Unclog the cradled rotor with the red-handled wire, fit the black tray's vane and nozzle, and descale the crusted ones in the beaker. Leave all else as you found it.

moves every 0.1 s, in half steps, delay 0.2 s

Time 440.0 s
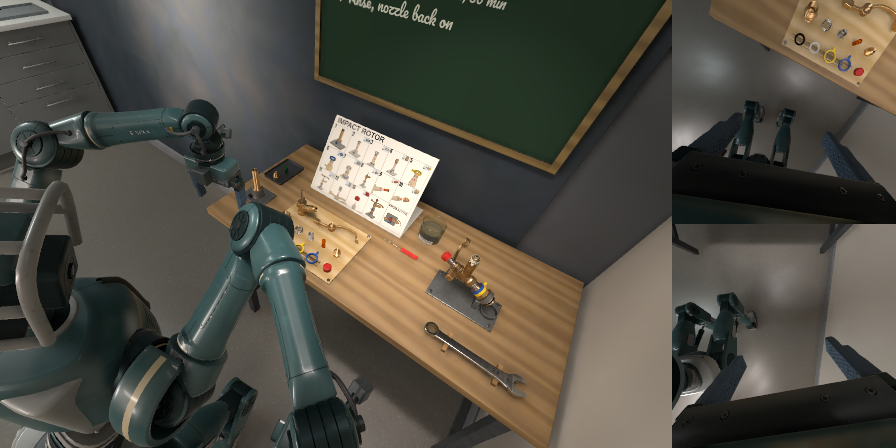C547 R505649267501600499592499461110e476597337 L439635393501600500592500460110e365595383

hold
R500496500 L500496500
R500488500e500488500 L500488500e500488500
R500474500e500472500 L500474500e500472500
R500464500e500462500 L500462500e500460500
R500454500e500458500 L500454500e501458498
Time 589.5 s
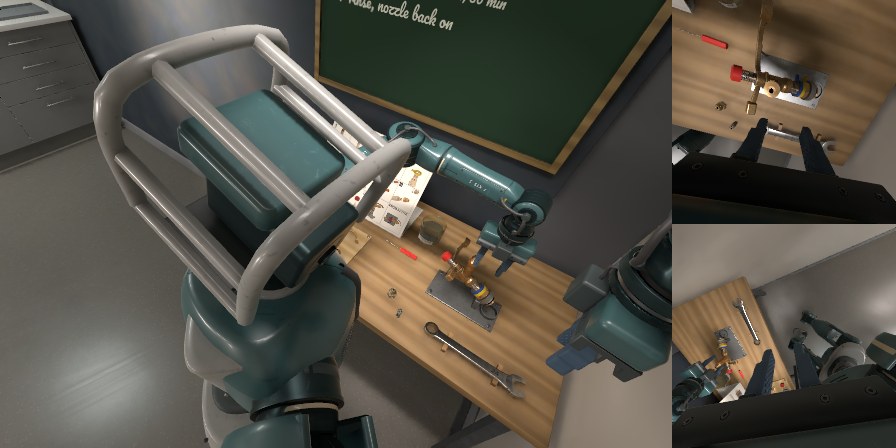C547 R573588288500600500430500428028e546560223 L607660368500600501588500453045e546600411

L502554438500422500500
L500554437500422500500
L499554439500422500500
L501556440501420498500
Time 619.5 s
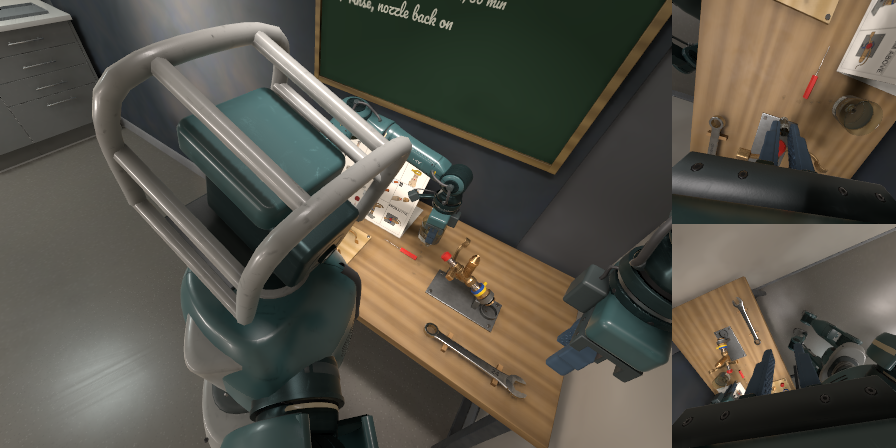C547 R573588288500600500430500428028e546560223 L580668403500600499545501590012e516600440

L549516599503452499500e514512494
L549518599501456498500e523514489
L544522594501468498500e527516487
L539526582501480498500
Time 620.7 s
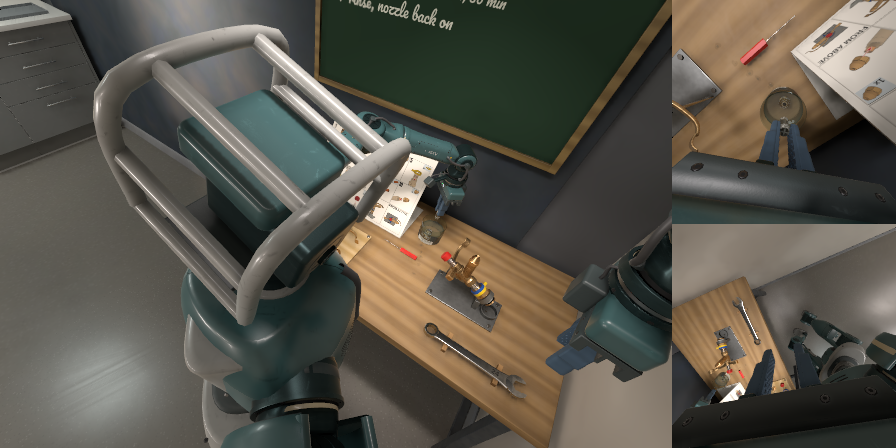C547 R573588288500600500430500428028e546560223 L598679441500600500495500600012e525607435

hold
L516512499
L528526498501500498500
L521538497
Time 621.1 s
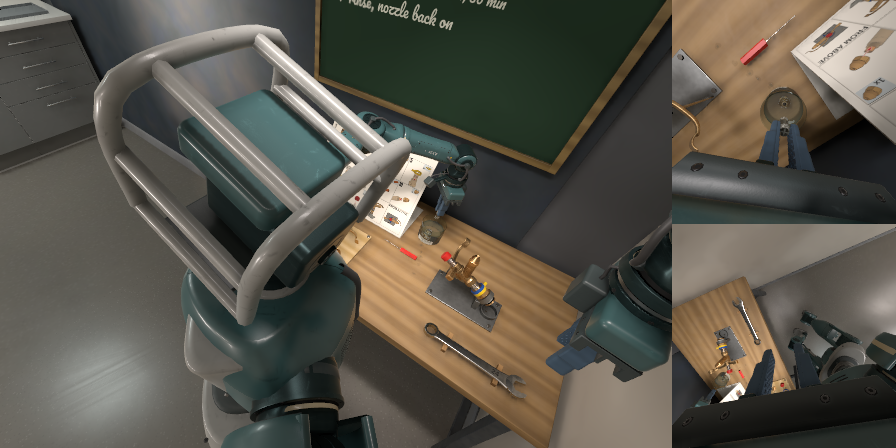C547 R573588288500600500430500428028e546560223 L598679441500600500495500600012e525607435

L509542500
L502542501
L500538500
L500536500
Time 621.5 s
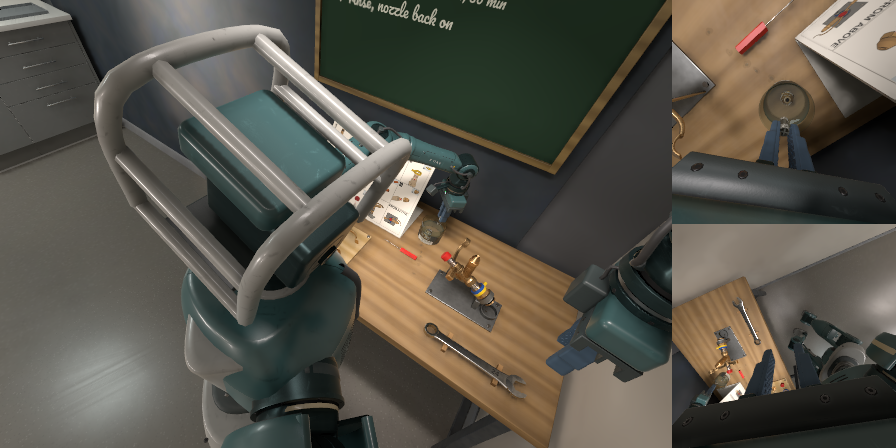C547 R573588288500600500430500428028e546560223 L602689440500600500496500600012e530613431

L500536500
L500536500
L501534498
L500530500
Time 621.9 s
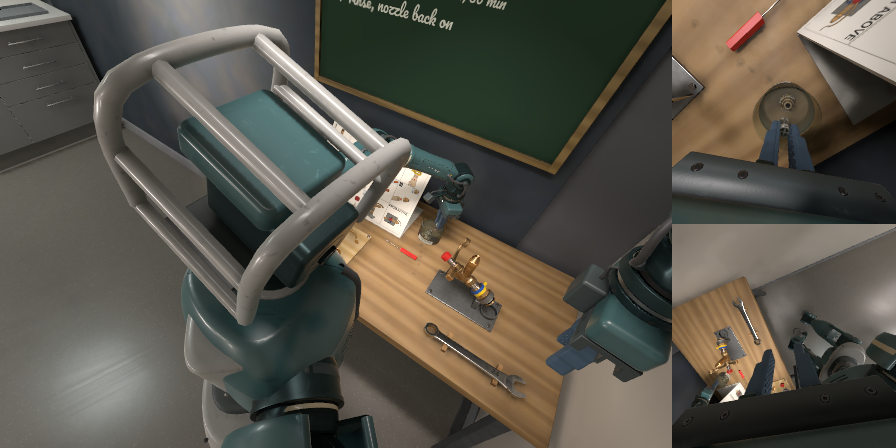C547 R573588288500600500430500428028e546560223 L602697440500600500496500600012e532617430

L500528500
L500524500
L500518500498500499500
L500510500
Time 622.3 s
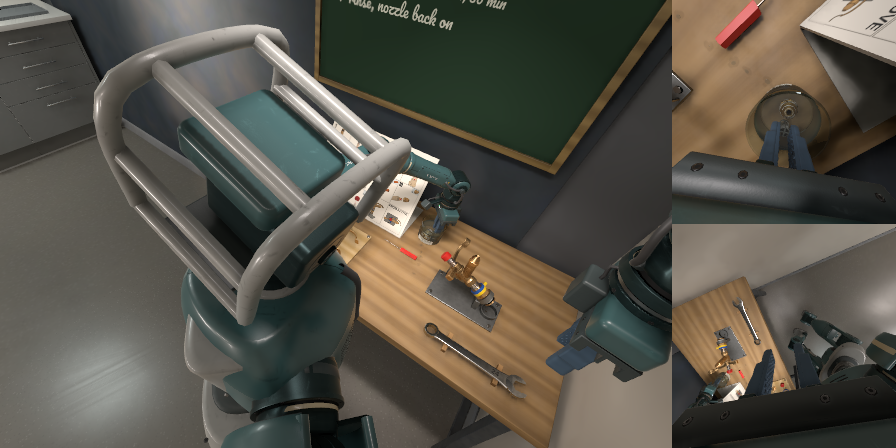C547 R573588288500600500430500428028e546560223 L602703440500600500495500600012e533620428

hold
hold
L500502500502500501510
L500502500502500501506
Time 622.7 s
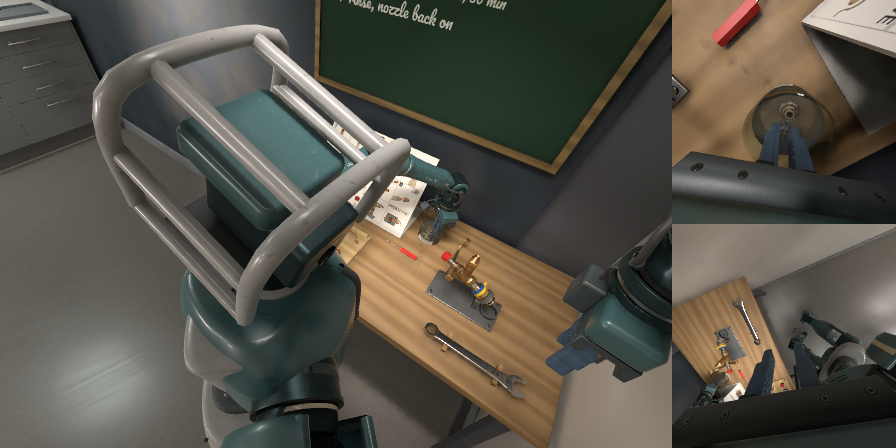C547 R573588288500600500430500428028e546560223 L602704440501600500495500600012e533621428

L500502500500500500500
hold
L499496502
L499480502
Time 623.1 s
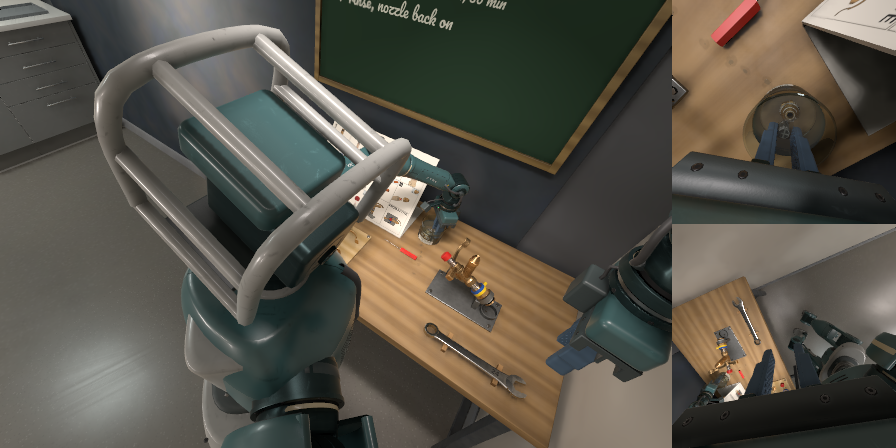C547 R573588288500600500430500428028e546561223 L602704440500600500495500600018e533621428

L500462500
L500450500
L500446500
L500444500
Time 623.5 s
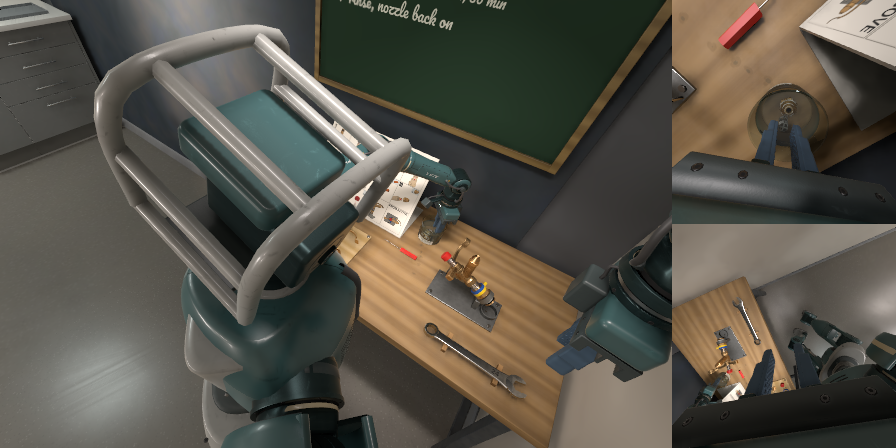C547 R573588288500600500430500428028e546560223 L602699440501600500495500600018e532619429

L501444498500500500540
L500442500500500500540
L498436499499500502540e491464504
L489418495499500502540e478454512
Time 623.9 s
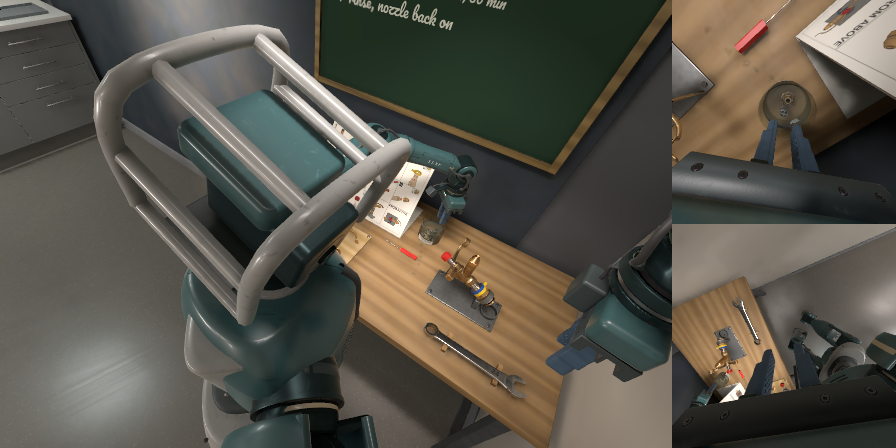C547 R573588288500600500430500428028e546560223 L602685440501600500495500600029e529611432

L477406488500500500540e467452521
L465422485500500500540e459458524
L463450484500500500540e462472521
L479476489499500502535e478490512
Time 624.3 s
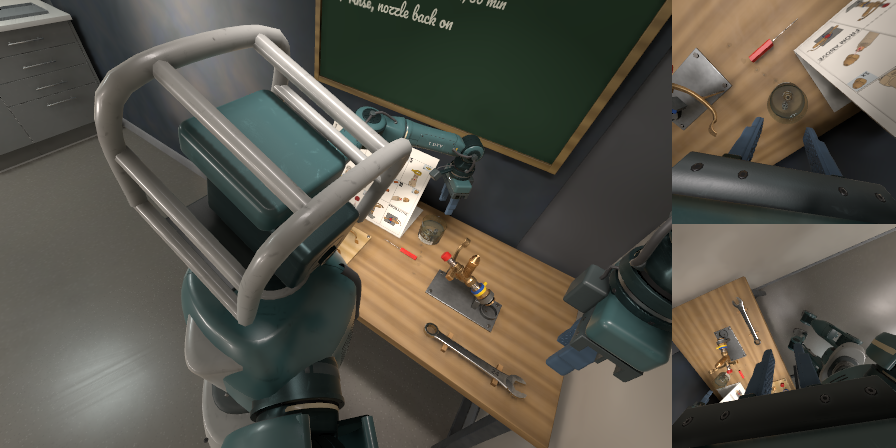C547 R573588288500600500430500428028e546560223 L599668439501600500495500600060e525603435

L493494496
hold
L501502498500500500500
hold
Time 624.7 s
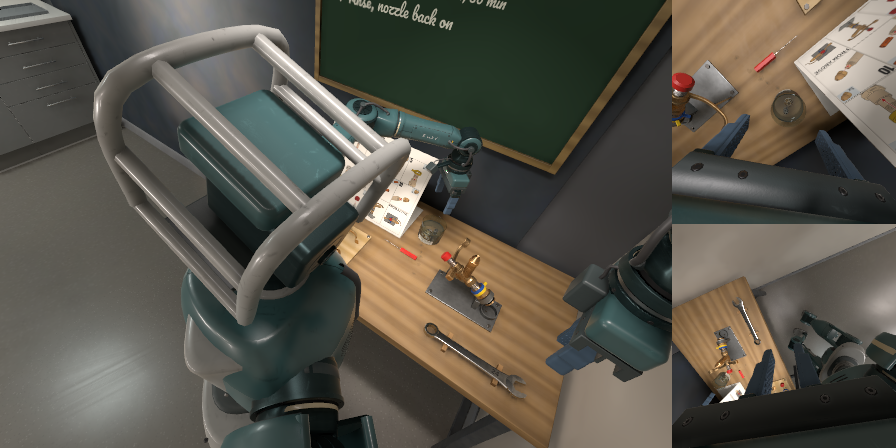C547 R573588288500600500430500428028e546560223 L595664437500600500495500600100e520600437

L500500500
hold
hold
hold
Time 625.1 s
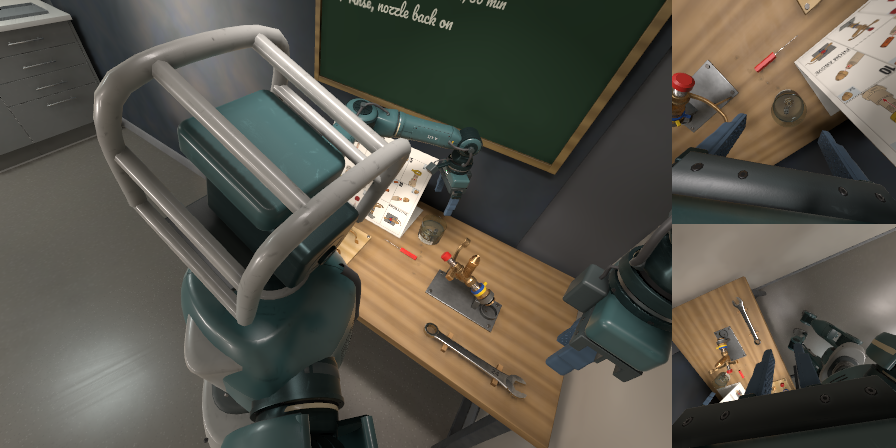C547 R573588288500600500430500428028e546561223 L595664437500600500495500600100e520600437

hold
hold
hold
hold
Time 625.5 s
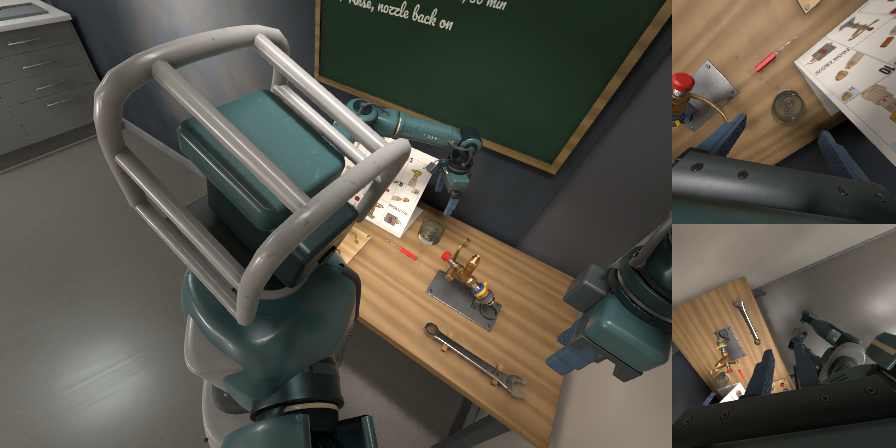C547 R573588288500600500430500428028e546561223 L595664437500600500495500600100e520600437

hold
hold
hold
hold
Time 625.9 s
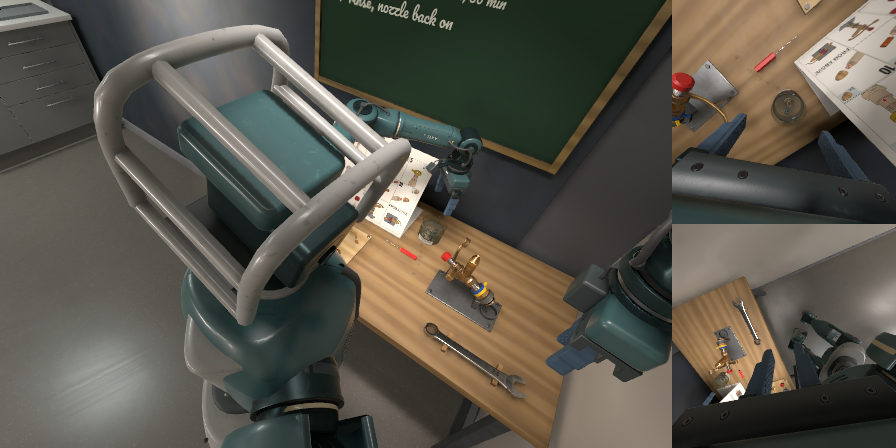C547 R573588288500600500430500428028e546561223 L595664437500600500495500600100e520600437

hold
hold
hold
hold
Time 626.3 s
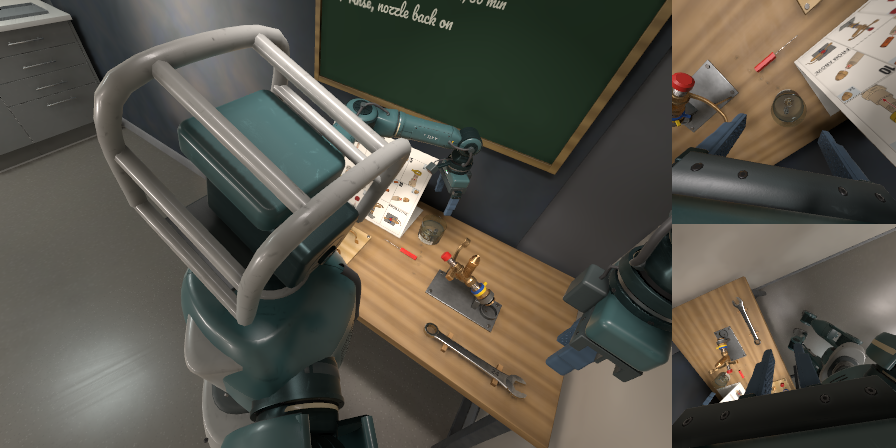C547 R573588288500600500430500428028e546561223 L595664437500600500495500600100e520600437

hold
hold
hold
hold
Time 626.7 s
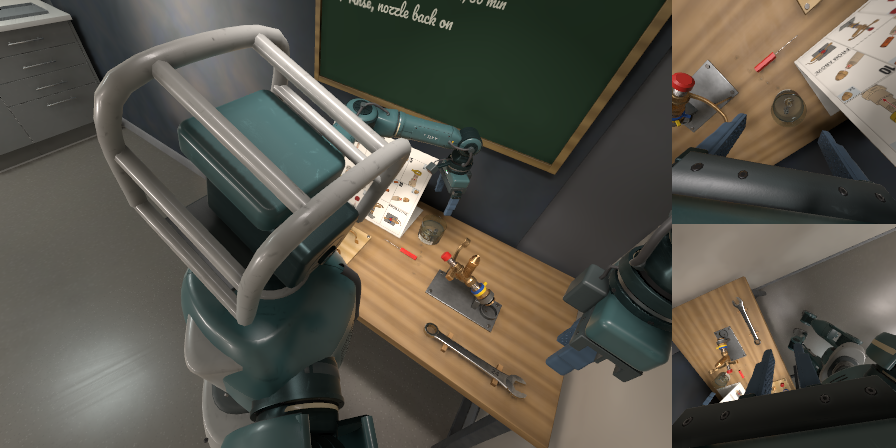C547 R573588288500600500430500428028e546561223 L595664437500600500495500600100e520600437

hold
hold
hold
hold
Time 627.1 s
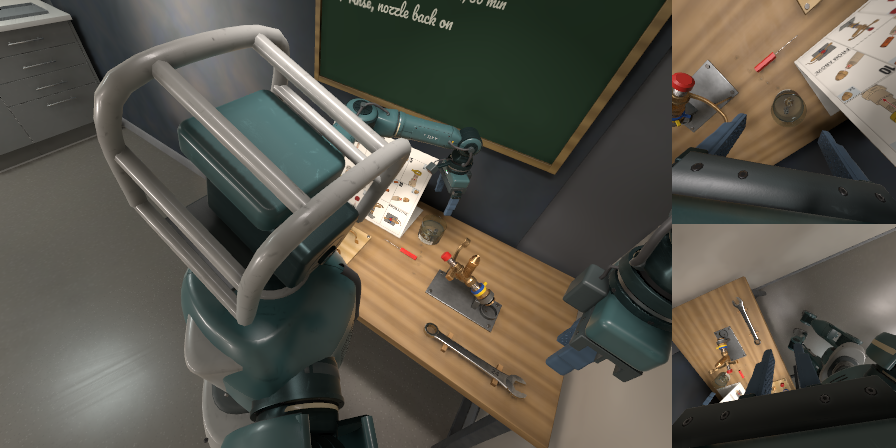C547 R573588288500600500430500428028e546561223 L595664437500600500495500600100e520600437

hold
hold
hold
hold
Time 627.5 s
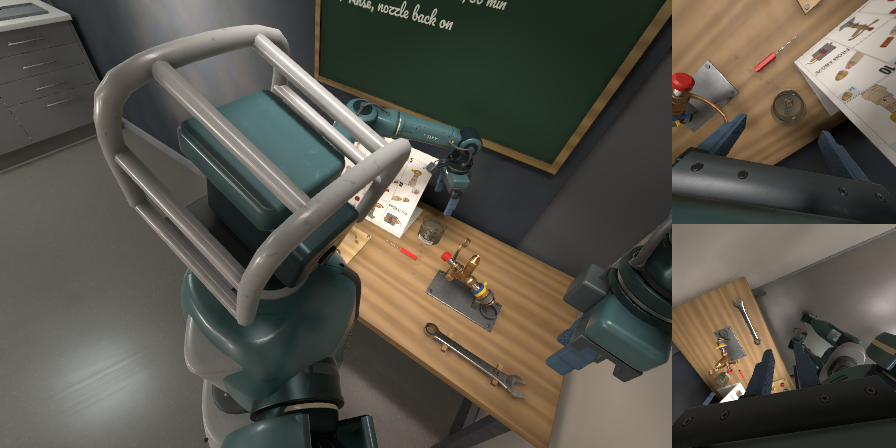C547 R573588288500600500430500428028e546561223 L595664437500600500495500600100e520600437

hold
hold
hold
hold
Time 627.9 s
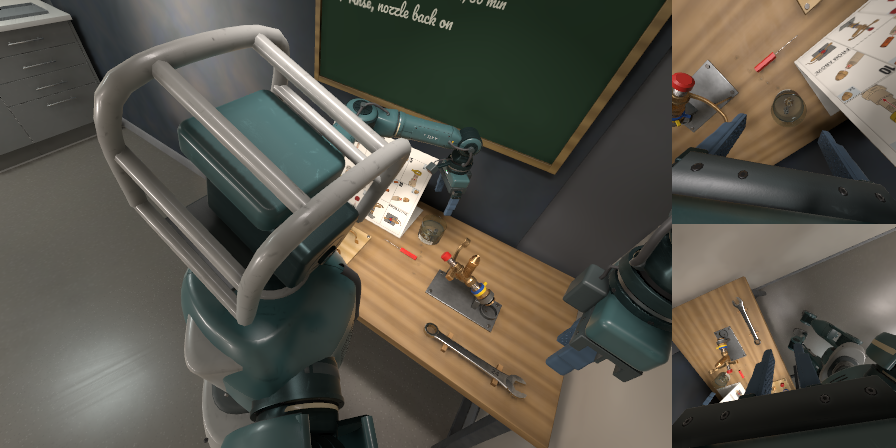C547 R573588288500600500430500428028e546561223 L595664437500600500495500600100e520600437

hold
hold
hold
hold
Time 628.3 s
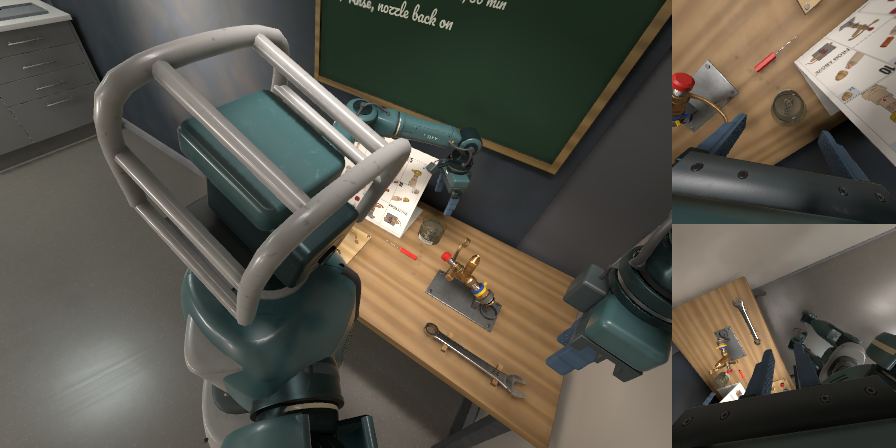C547 R573588288500600500430500428028e546561223 L595664437500600500495500600100e520600437

hold
hold
hold
hold
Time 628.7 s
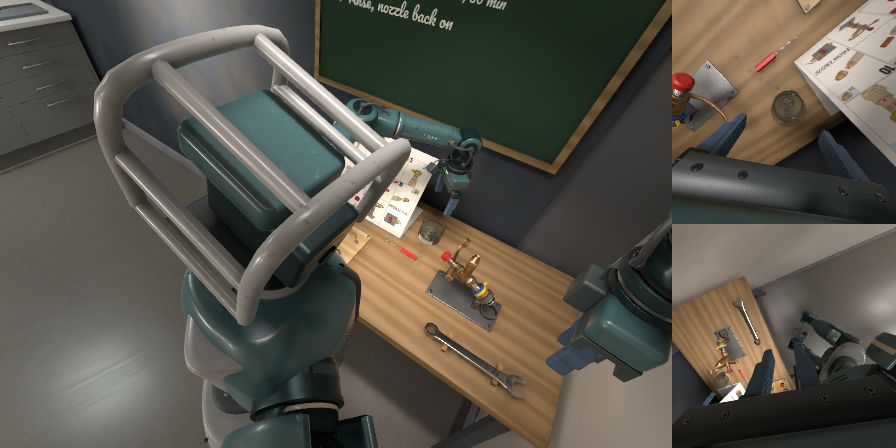C547 R573588288500600500430500428028e546561223 L595664437500600500495500600100e520600437

hold
hold
hold
hold
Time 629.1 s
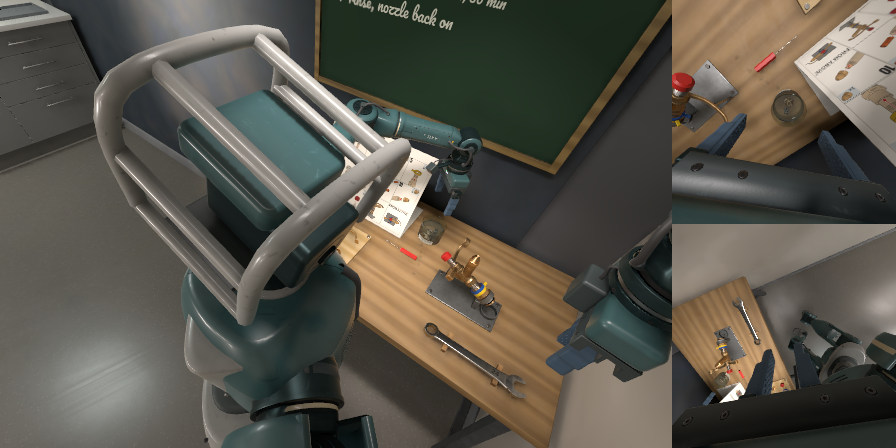C547 R573588288500600500430500428028e546561223 L595664437500600500495500600100e520600437

hold
hold
hold
hold
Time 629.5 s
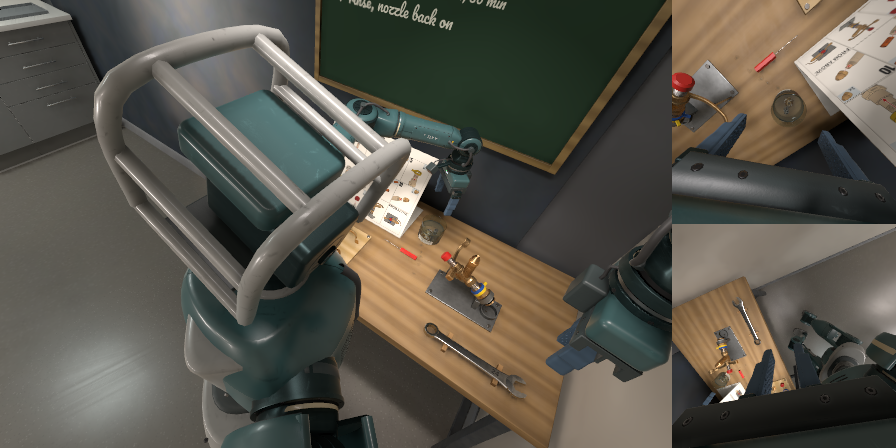C547 R573588288500600500430500428028e546561223 L595664437500600500495500600100e520600437

hold
hold
hold
hold
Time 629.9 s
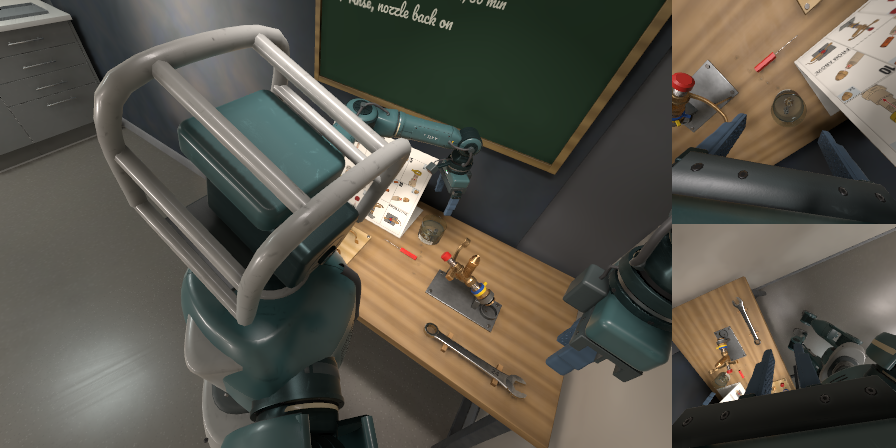C547 R573588288500600500430500428028e546561223 L595664437500600500495500600100e520600437

hold
hold
hold
hold
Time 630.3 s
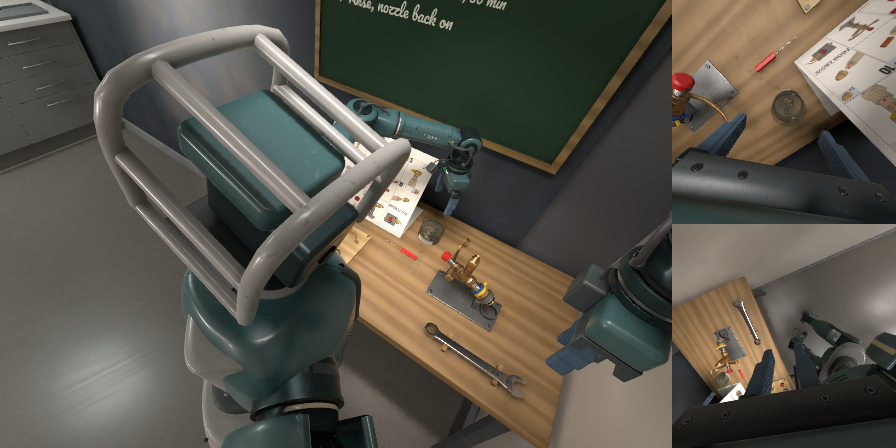C547 R573588288500600500430500428028e546561223 L595664437500600500495500600100e520600437

hold
hold
hold
hold
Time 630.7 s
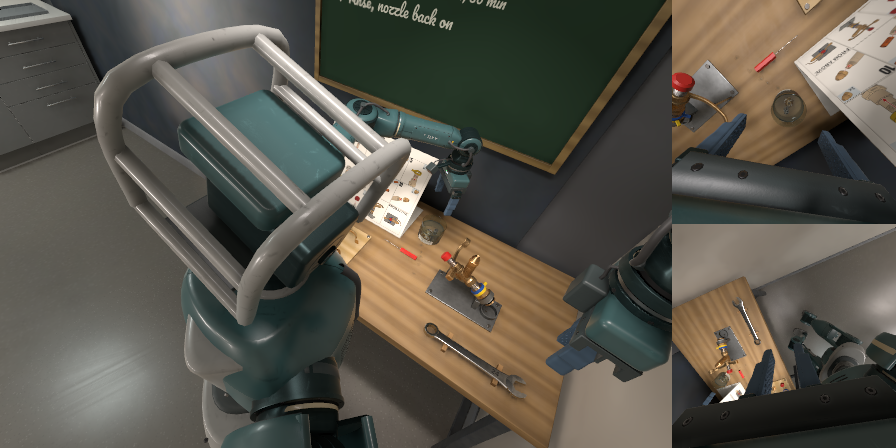C547 R573588288500600500430500428028e546561223 L595664437500600500495500600100e520600437

hold
hold
hold
hold
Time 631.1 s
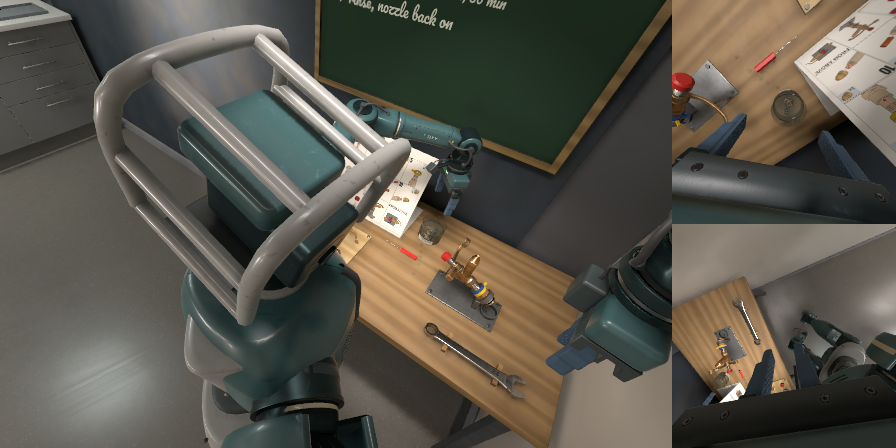C547 R573588288500600500430500428028e546561223 L595664437500600500495500600100e520600437

hold
hold
hold
hold
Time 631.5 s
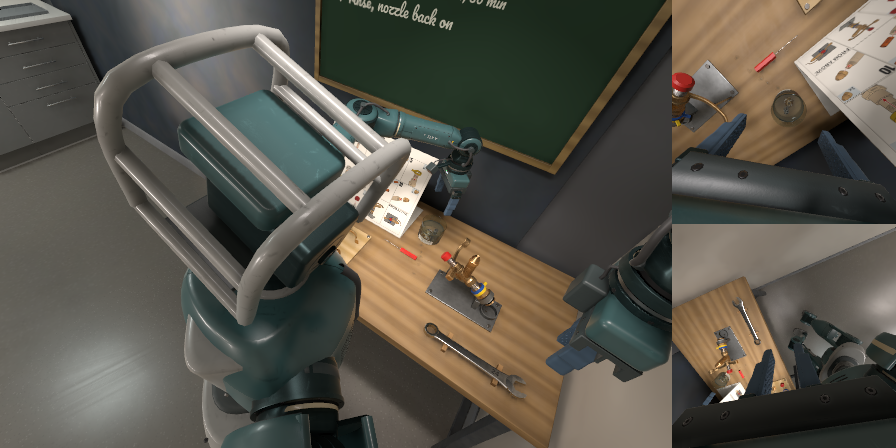C547 R573588288500600500430500428028e546561223 L595664437500600500495500600100e520600437

hold
hold
hold
hold
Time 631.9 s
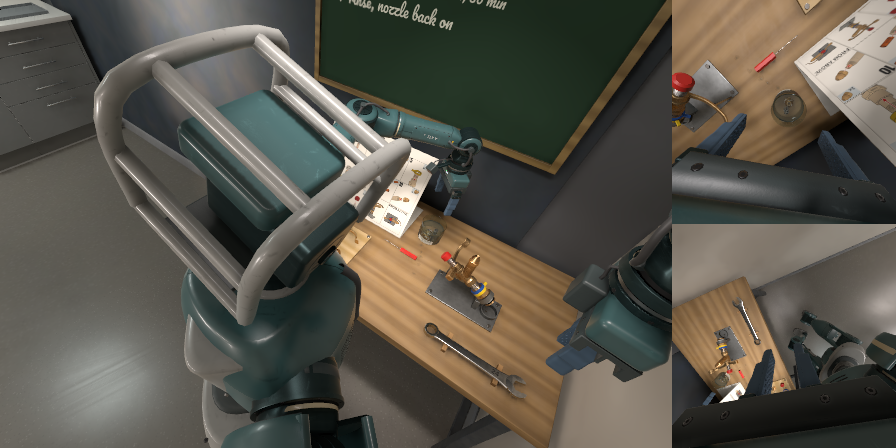C547 R573588288500600500430500428028e546561223 L595664437500600500495500600100e520600437

hold
hold
hold
hold
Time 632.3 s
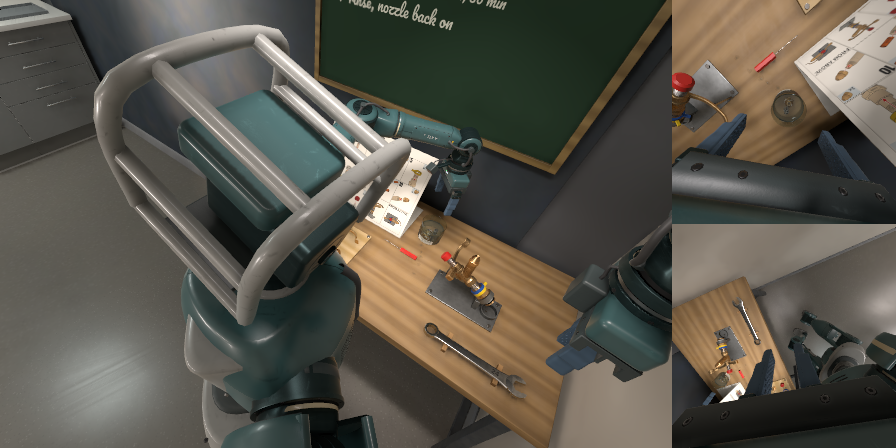C547 R573588288500600500430500428028e546561223 L595664437500600500495500600100e520600437

hold
hold
hold
hold
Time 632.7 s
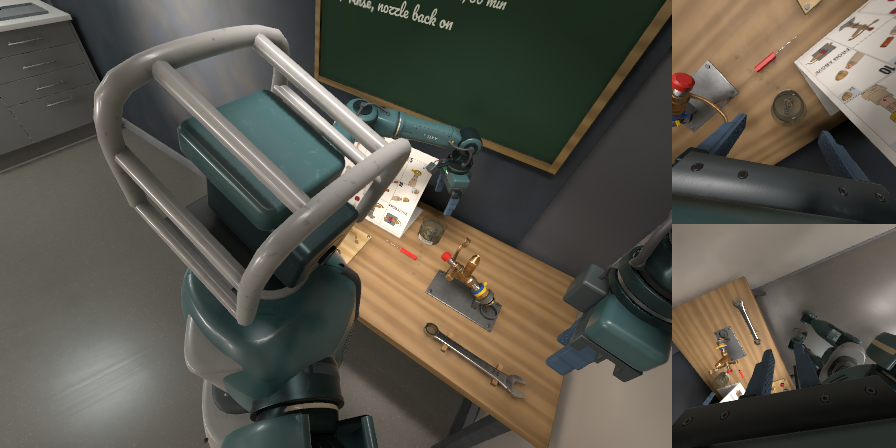C547 R573588288500600500430500428028e546561223 L595664437500600500495500600100e520600437

hold
hold
hold
hold
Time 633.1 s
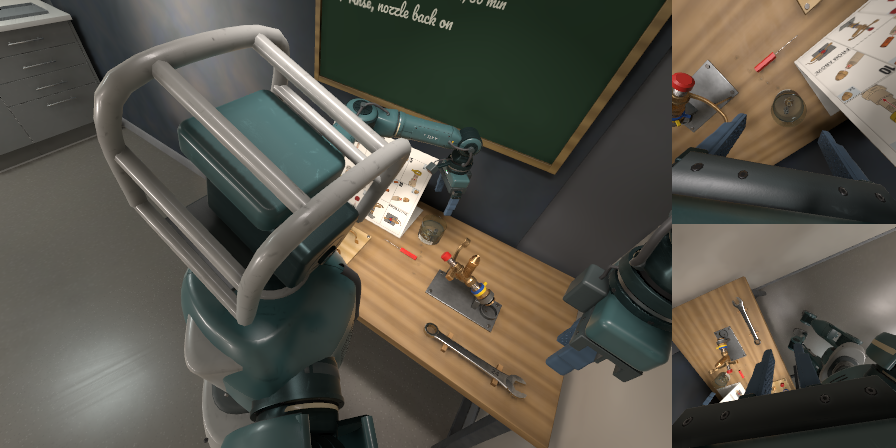C547 R573588288500600500430500428028e546561223 L595664437500600500495500600100e520600437

hold
hold
hold
hold
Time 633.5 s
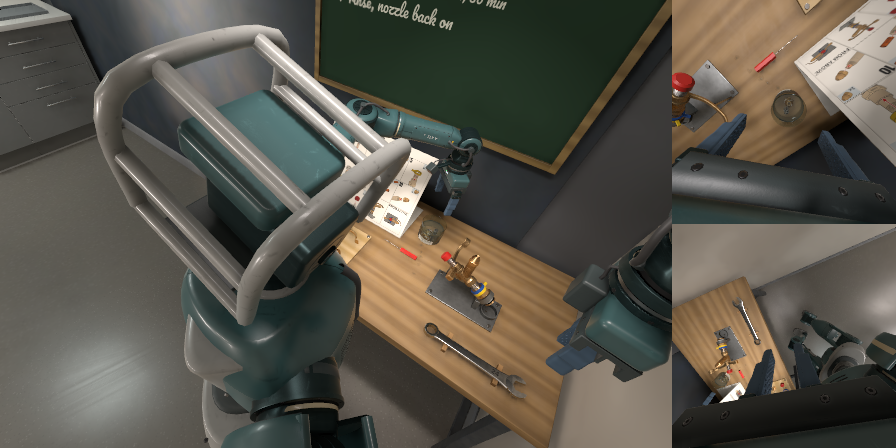C547 R573588288500600500430500428028e546561223 L595664437500600500495500600100e520600437

hold
hold
hold
hold
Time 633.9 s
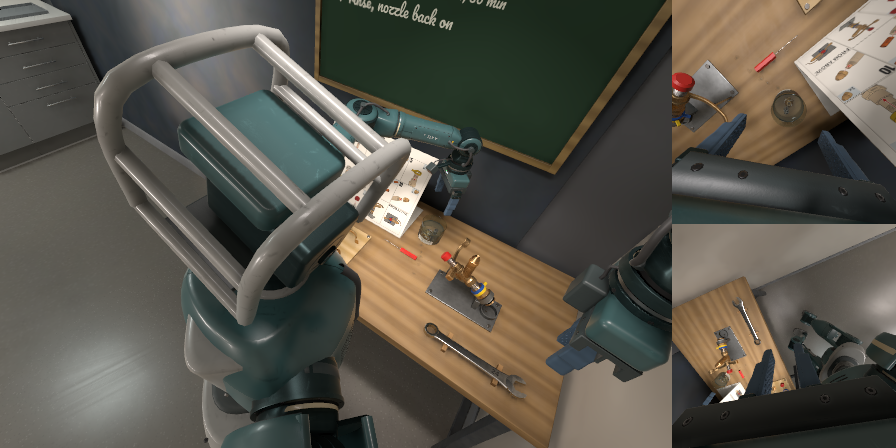C547 R573588288500600500430500428028e546561223 L595664437500600500495500600100e520600437

hold
hold
hold
hold
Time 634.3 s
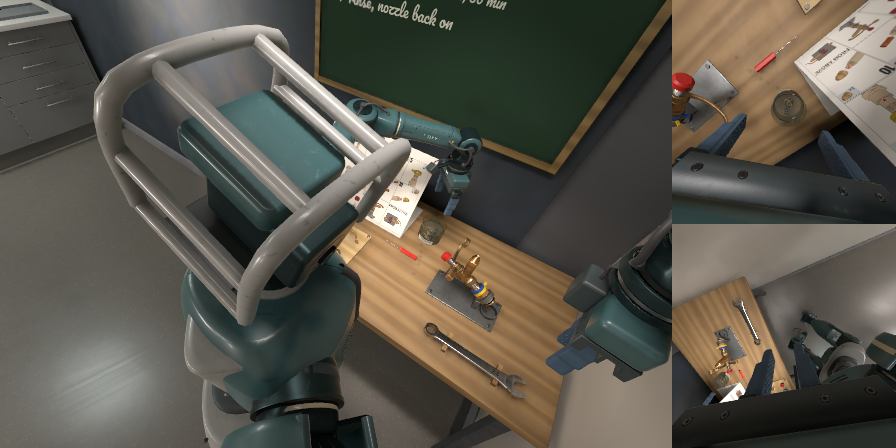C547 R573588288500600500430500428028e546561223 L595664437500600500495500600100e520600437

hold
hold
hold
hold
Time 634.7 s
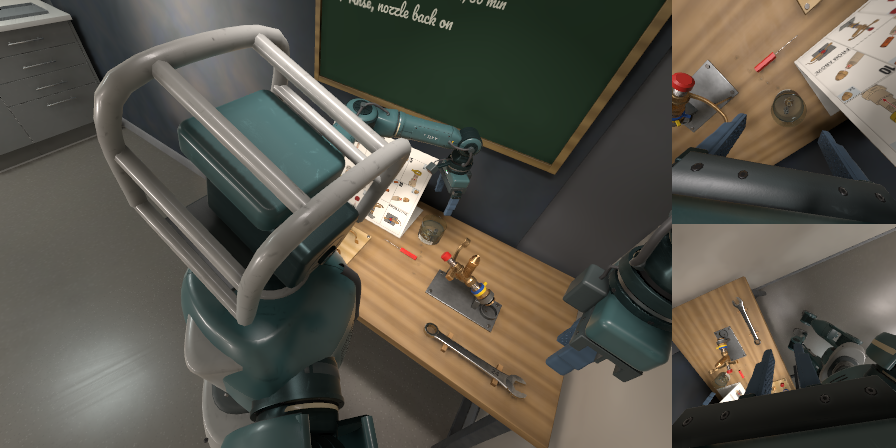C547 R573588288500600500430500428028e546561223 L595664437500600500495500600100e520600437

hold
hold
hold
hold
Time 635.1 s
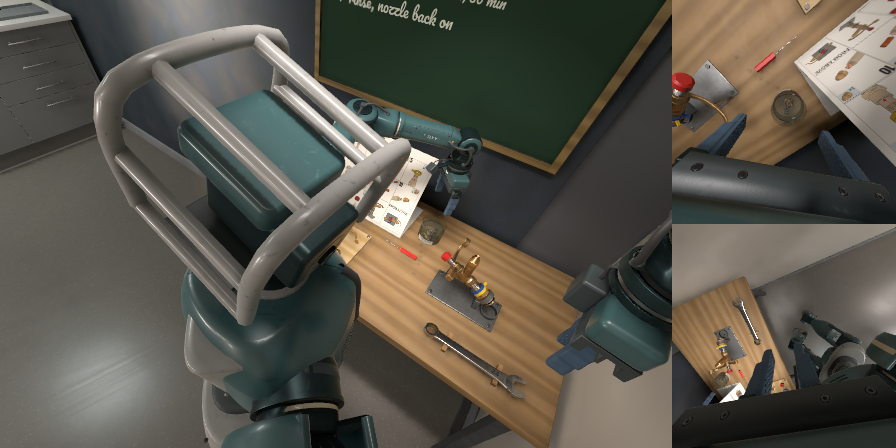C547 R573588288500600500430500428028e546561223 L595664437500600500495500600100e520600437

hold
hold
hold
hold
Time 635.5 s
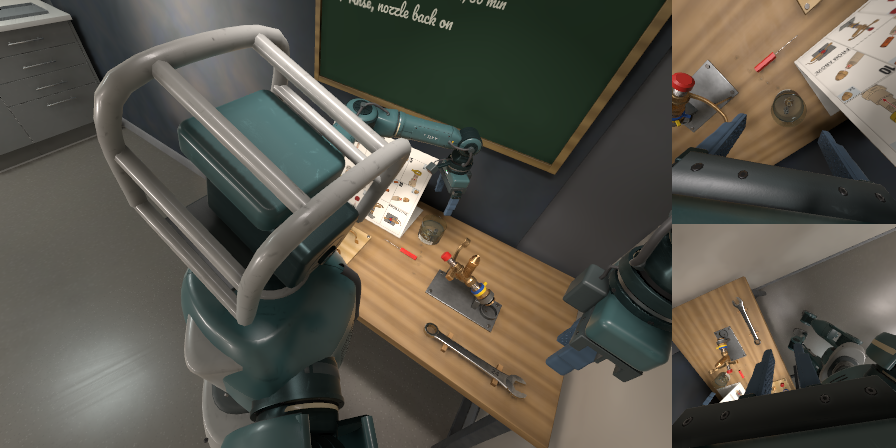C547 R573588288500600500430500428028e546561223 L595664437500600500495500600100e520600437

hold
hold
hold
hold
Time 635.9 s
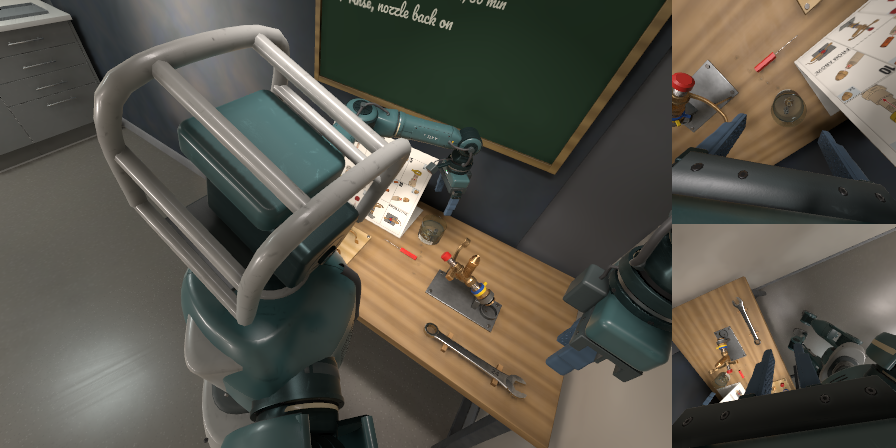C547 R573588288500600500430500428028e546561223 L595664437500600500495500600100e520600437

hold
hold
hold
hold
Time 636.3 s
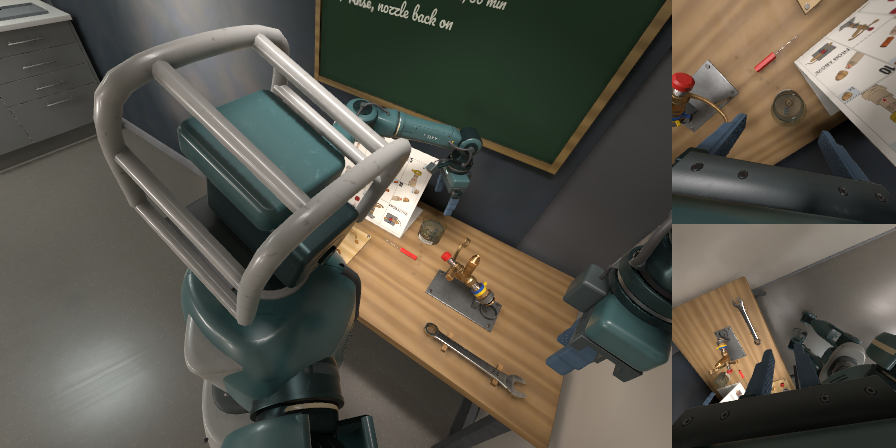C547 R573588288500600500430500428028e546561223 L595664437500600500495500600100e520600437

hold
hold
hold
hold
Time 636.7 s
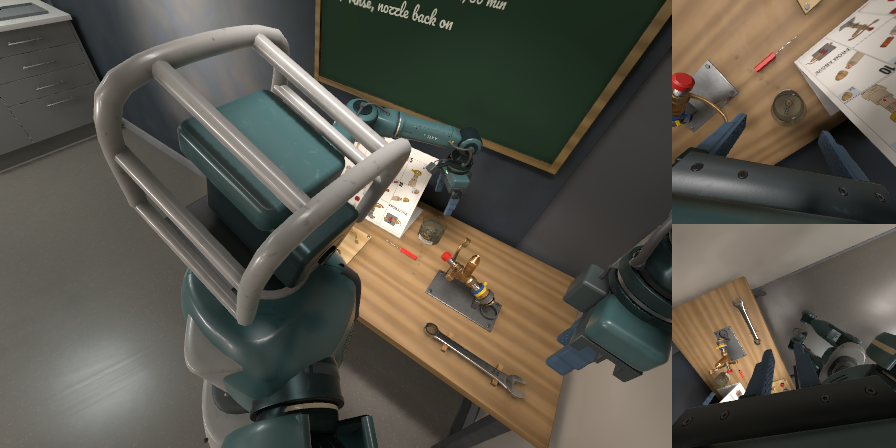C547 R573588288500600500430500428028e546561223 L595664437500600500495500600100e520600437

hold
hold
hold
hold
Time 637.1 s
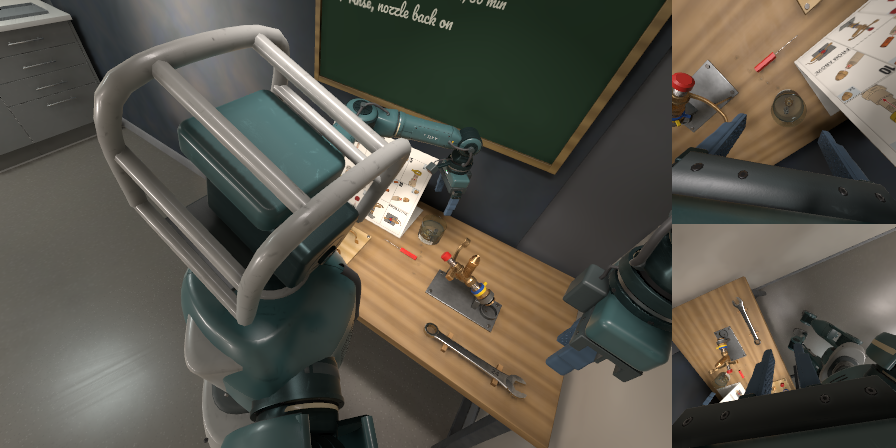C547 R573588288500600500430500428028e546561223 L595664437500600500495500600100e520600437

hold
hold
hold
hold
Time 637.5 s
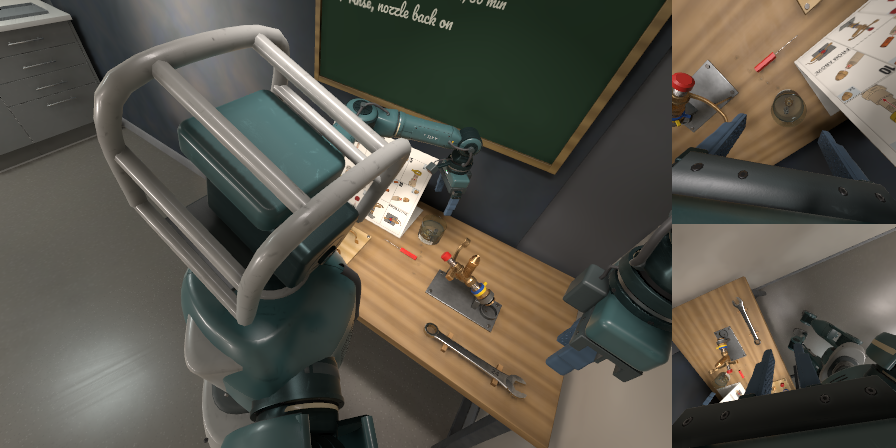C547 R573588288500600500430500428028e546561223 L595664437500600500495500600100e520600437

hold
hold
hold
hold
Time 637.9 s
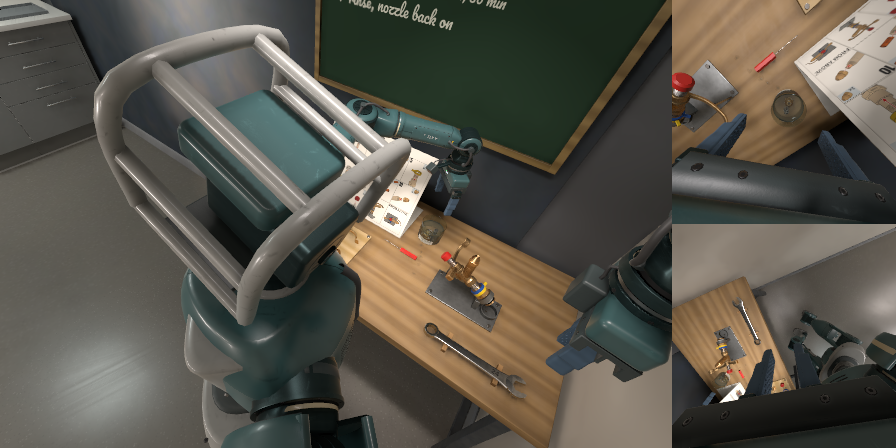C547 R573588288500600500430500428028e546561223 L595664437500600500495500600100e520600437

hold
hold
hold
hold
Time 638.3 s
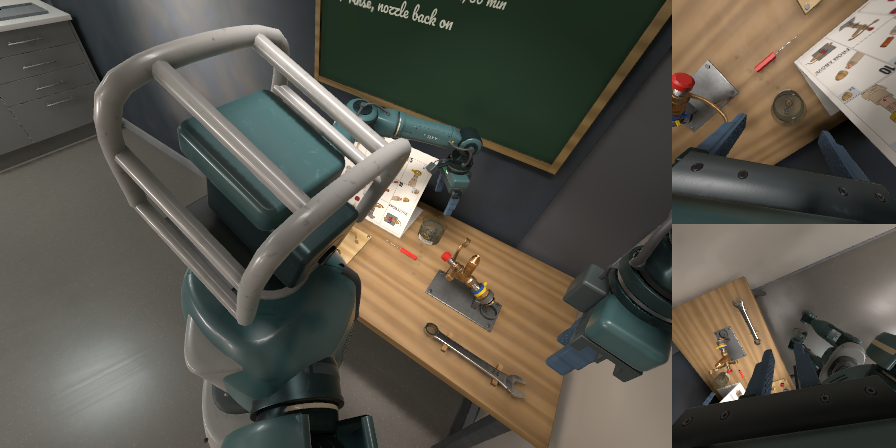C547 R573588288500600500430500428028e546561223 L595664437500600500495500600100e520600437

hold
hold
hold
hold
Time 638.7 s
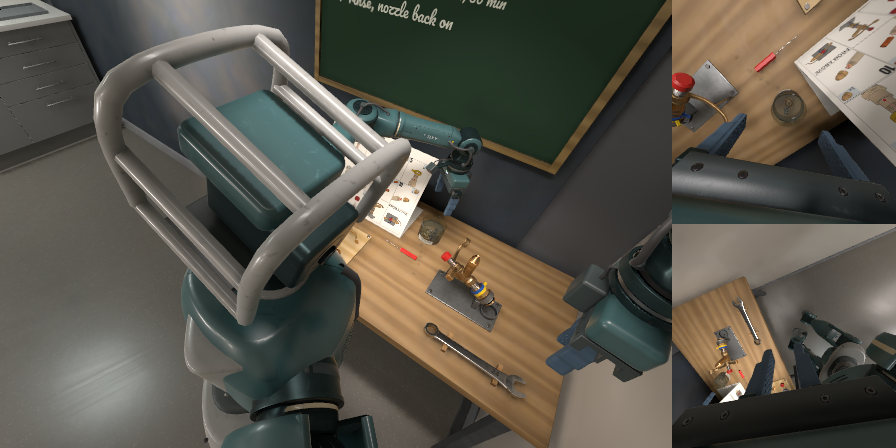C547 R573588288500600500430500428028e546561223 L595664437500600500495500600100e520600437

hold
hold
hold
hold
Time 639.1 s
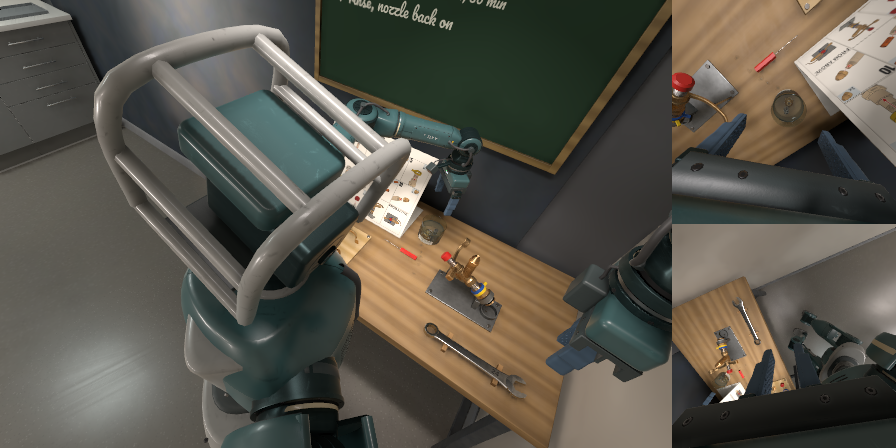C547 R573588288500600500430500428028e546561223 L595664437500600500495500600100e520600437

hold
hold
hold
hold
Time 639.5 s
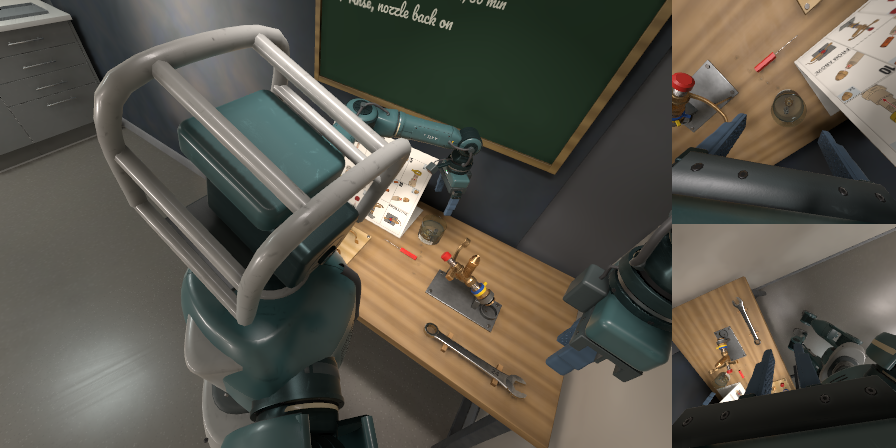C547 R573588288500600500430500428028e546561223 L595664437500600500495500600100e520600437

hold
hold
hold
hold
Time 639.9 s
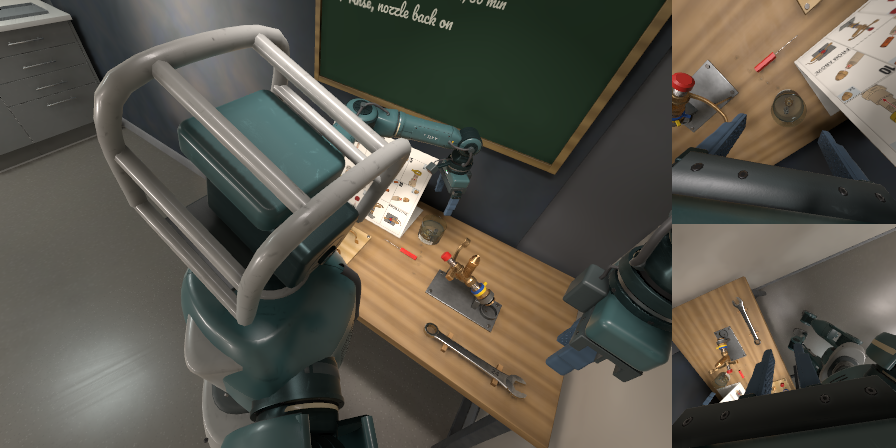C547 R573588288500600500430500428028e546561223 L595664437500600500495500600100e520600437

hold
hold
hold
hold
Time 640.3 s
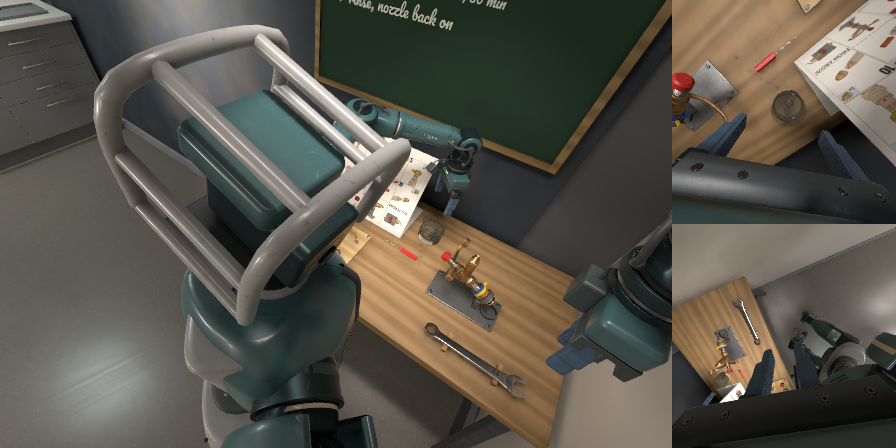C547 R573588288500600500430500428028e546561223 L595664437500600500495500600100e520600437

hold
hold
